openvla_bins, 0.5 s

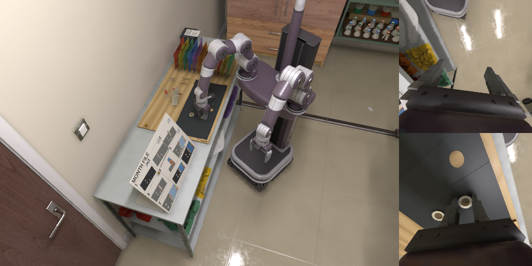R 23 -107 1867, 6 58 81, 77 48 -41, 31. L 329 114 1578, 7 58 81, 67 58 -47, 94. Base. Camera 1482, -6 -58 -81

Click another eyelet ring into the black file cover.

128 125 123 128 128 128 120 128 128 128 128 128 128 255 128 128 128
